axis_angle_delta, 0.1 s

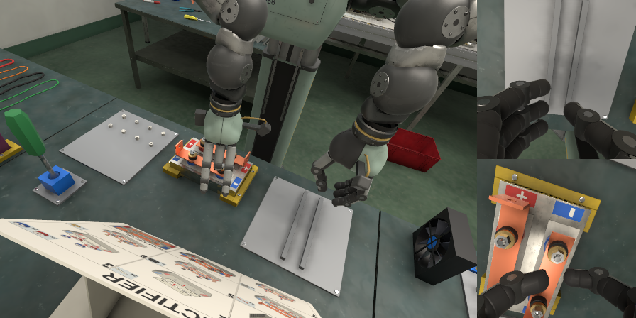R 542 31 95, 0 -1 -100, 92 38 0, 12, tips 0 -16 129, 23 91 139, 0 14 131, -23 90 139. L 525 281 139, 1 -2 -100, 6 -100 2, 14, tips 0 16 145, 23 -15 146, 0 -15 147, -23 -15 146. Base. Camera 903 200 517, -66 -23 -72, -44 89 12

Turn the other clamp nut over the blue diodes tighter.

right position: 0.0 -0.8 0.2; rotation: 0.02 0.00 1.00 23.0; gripper: 1.3; thumb: 0.0 -0.1 0.0; index: 0.0 0.6 -0.5; middle: 0.0 0.0 0.0; ring: 0.0 1.1 -0.8
left position: 0.0 0.0 0.0; rotation: 0.81 -0.16 -0.57 0.1; gripper: 1.4; thumb: 0.0 0.0 0.0; index: 0.0 0.0 0.0; middle: 0.0 0.0 0.0; ring: 0.0 0.0 0.0
base: 0.0 0.0 0.0
